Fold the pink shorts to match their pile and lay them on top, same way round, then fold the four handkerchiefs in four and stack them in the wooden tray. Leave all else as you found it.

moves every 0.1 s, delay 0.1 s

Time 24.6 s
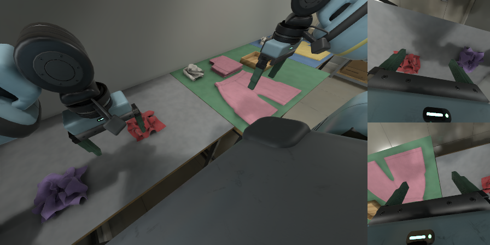C552 R568561345500600501418501443110e626536305 L458573293500600500418500443110e399530244 E465552

hold
E508498
E530491
E561482
E594472
E622465
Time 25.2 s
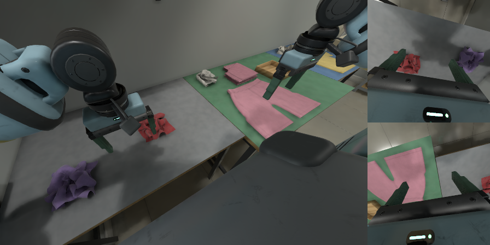C549 R585562333501600500410501456110e636537284 L467574298500600500410500456110e402531258 E473549

E641459
E649457
E645458
E630462
E604470
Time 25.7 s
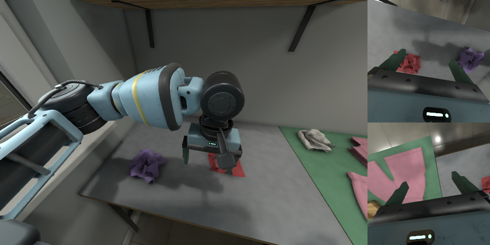C537 R631567244501600500404501529110e635541173 L522578299500600500404500529110e446535314 E517537

E570479
hold
hold
hold
hold
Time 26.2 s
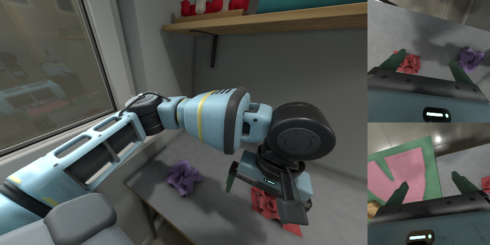C531 R629569202501600500418501557110e612543133 L542580288500600500418500557110e475537325 E534531

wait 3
E494500
E478499
E453498
E425496
E397495
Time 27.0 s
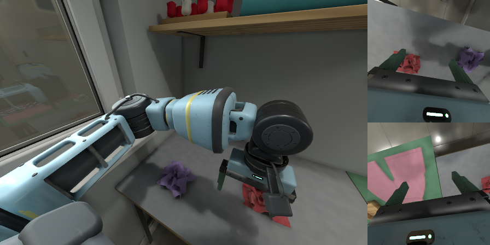C531 R631569217501600500412501547110e622543147 L535580292500600500412500547110e464538322 E528531

E373493
E353492
E339492
E332491
E331491
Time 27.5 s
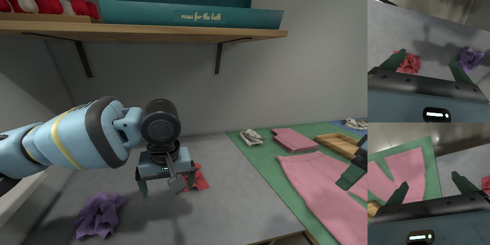C529 R604570308501600500403501476110e644544250 L482581299500600500403500475110e409538274 E486529

E337491
E350492
E369493
E393495
E421496
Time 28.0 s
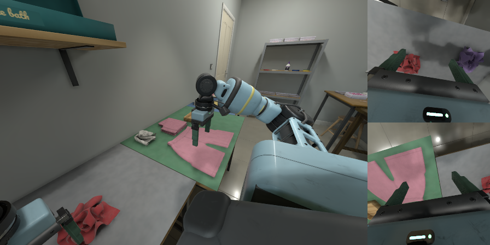C526 R510571360500600501452501412110e580545349 L434582264500600500453500412110e404539193 E438526

E452498
hold
hold
hold
hold
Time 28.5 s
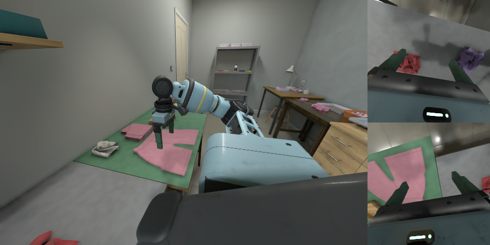C526 R481571359500600501472501404110e551546364 L428582249500600500473500404110e414540173 E426526

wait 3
B500499500
B500497500
B500495500
B499492500
B499490500
B499488500
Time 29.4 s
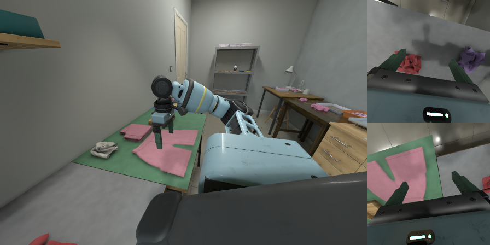C526 R481571359500600501472501404110e551546364 L428582249501600500473500404110e414540173 E426526

B499486500
B499483500
B499481500
B499479500
B498477501
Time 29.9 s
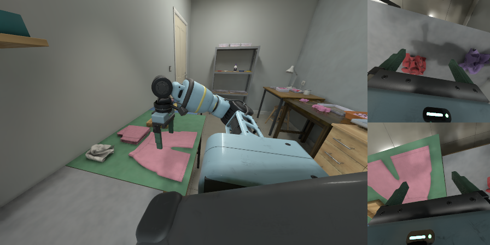C526 R481571359500600501472501404110e551546364 L428582249501600500473500404110e414540173 E426526

B498475501
B498473500
B498472500
B498470500
B498469500
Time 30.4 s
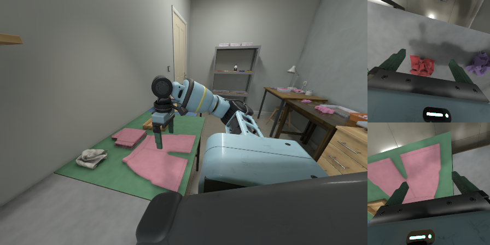C526 R481571359500600501472501404110e551546364 L428582249501600500473500404110e414540173 E426526

B498467500
B498466501
B498465501
B497463500
B497462500
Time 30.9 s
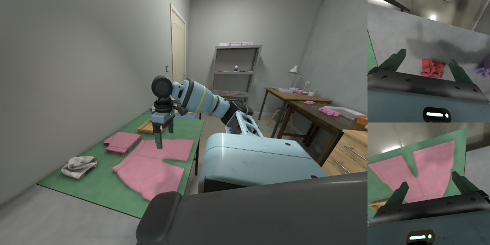C526 R481571359500600501472501404110e551546364 L428582249501600500473500404110e414540173 E426526

B497462500
B497461501
B498460501
B498460500
B497460500
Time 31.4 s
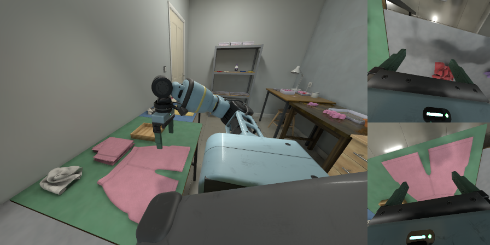C526 R481571359500600501472501404110e551546365 L428582249500600500473500404110e414540173 E426526

B497460500
B497460501
B497460500
B497460500
B498461500
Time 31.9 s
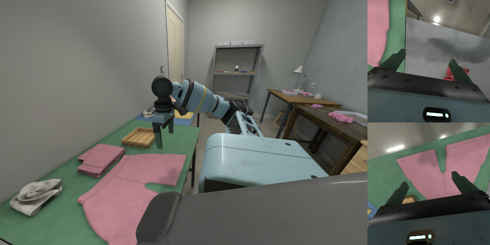C526 R481571359500600501472501404110e551546364 L428582249501600500473500404110e414540173 E426526

B498461501
B497462501
B497463500
B497464500
B498465500
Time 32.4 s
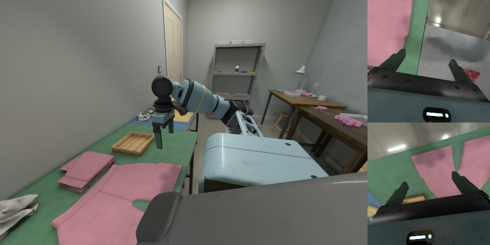C526 R481571359500600501472501404110e551546364 L428582249500600500473500404110e414540173 E426526

B498466501
B498467500
B498469500
B498471500
B498472501
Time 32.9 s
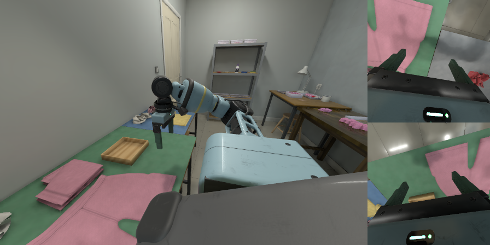C526 R481571359500600501472501404110e551546364 L428582249500600500473500404110e414540173 E426526

B498474501
B498476500
B498478500
B499479500
B499481500
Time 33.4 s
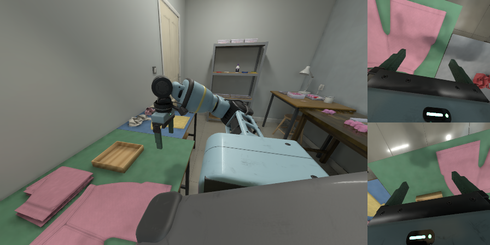C526 R481571359500600501472501404110e551546364 L428582249500600500473500404110e414540173 E426526

B499484500
B499487500
B499489500
B499491500
B500493500
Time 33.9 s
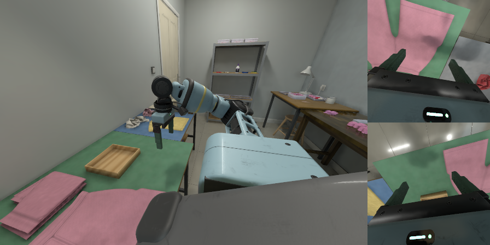C526 R481571359500600501472501404110e551546364 L428582249500600500473500404110e414540173 E426526

B500495500
hold
B500498500
B501495498
B502490496
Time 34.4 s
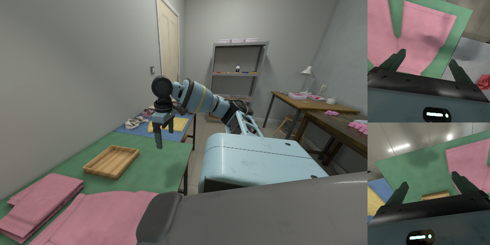C526 R481571359500600501472501404110e551546364 L428582249500600500473500404110e414540173 E426526

B503486495
B504481493
B505477492
B506473490
B507470489
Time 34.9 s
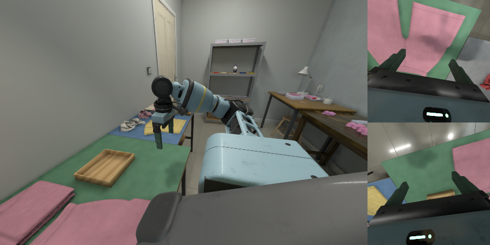C526 R481571359500600501472501404110e551546365 L428582249501600500473500404110e414540173 E426526

B507468488
B507466487
B507464487
B508463486
B508462486
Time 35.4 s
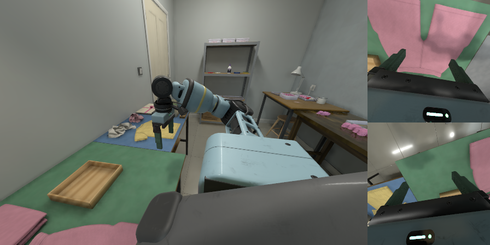C526 R481571359500600501472501404110e551546365 L428582249501600500473500404110e414540173 E426526

B508462486
B508464487
B507465487
B507467487
B506469488
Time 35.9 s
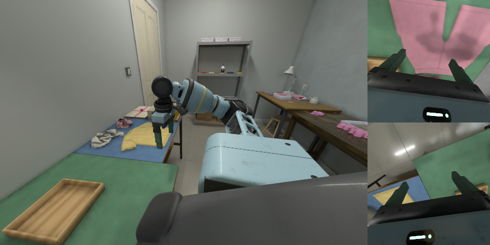C526 R481571359500600501472501404110e551546364 L428582249501600500473500404110e414540173 E426526

B506472489
B505475491
B505479492
B504483494
B503487496
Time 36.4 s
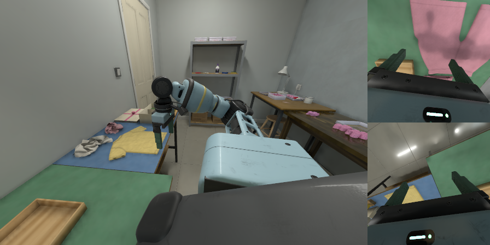C526 R481571359500600501472501404110e551545364 L428582249500600500473500404110e414540173 E426526

B502492497
hold
hold
hold
hold
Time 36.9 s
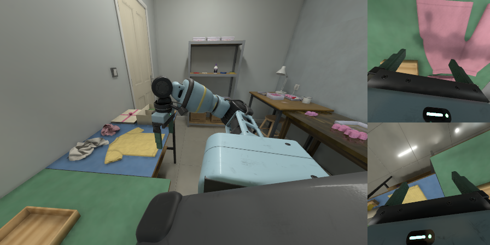C526 R481571359500600501472501404110e551546364 L428582249500600500473500404110e414540173 E426526

hold
hold
E511503
E533508
E563515
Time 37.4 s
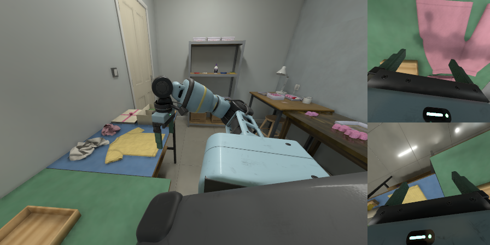C526 R482571359500600501472501404110e552545364 L428582249500600500472500404110e413540174 E426526

E594523
E621530
E642536
E656539
E662540
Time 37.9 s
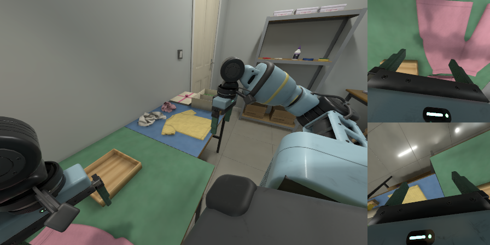C533 R548568352500600501429501430110e612543322 L448579281500600500429500429110e398537222 E455533

E659540
E648537
E629532
E604526
E573518
